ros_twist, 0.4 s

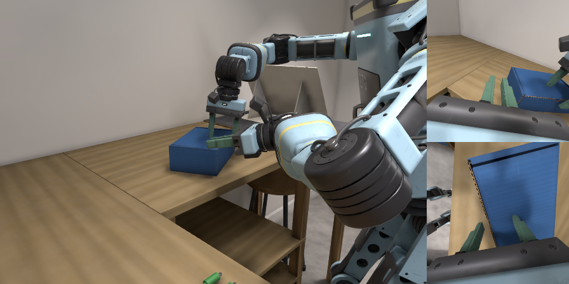R 484 -35 87, 12 -1 -99, 99 -5 12, 62. L 461 163 126, 96 -13 -23, -14 -99 -1, 14. Base. Camera 273 882 359, 24 -92 -30, -97 -25 0

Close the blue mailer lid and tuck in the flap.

right_twist: {linear: {x: -0.002, y: 0.001, z: 0.061}, angular: {x: 0.00, y: 0.00, z: 0.00}}
right_gripper: {position: 0.062}
left_twist: {linear: {x: 0.000, y: 0.000, z: 0.000}, angular: {x: 0.00, y: 0.00, z: 0.00}}
left_gripper: {position: 0.014}
cmd_vel: {linear: {x: 0.000, y: 0.000}, angular: {z: 0.000}}
